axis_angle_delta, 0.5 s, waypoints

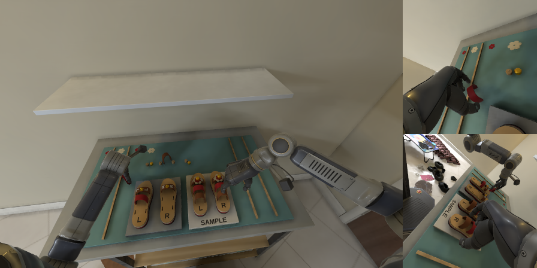R 399 -100 139, 0 0 -100, -17 99 0, 43, tips 15 7 125, 15 87 125, 7 43 74, -10 40 66, -22 39 59. L 484 365 60, 0 0 -100, -63 -77 0, 37, tips 15 -11 124, 15 -83 125, 6 -43 75, -9 -40 66, -21 -39 60. Base. Camera 116 5 670, 73 4 -68, 5 -100 0

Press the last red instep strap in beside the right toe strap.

right position: 0.0 0.0 0.0; gripper: 4.3; thumb: 0.0 -0.1 0.0; middle: 0.0 0.0 0.0; ring: 0.0 0.0 0.0; little: 0.0 0.0 0.0
left position: 0.0 0.1 -1.6; rotation: 0.49 -0.85 0.20 0.1; gripper: 2.6; thumb: 0.0 -0.7 0.0; index: 0.0 0.9 0.0; middle: 0.0 0.0 0.0; ring: 0.0 0.0 0.0; little: 0.0 0.0 0.0
base: 0.0 0.0 0.0
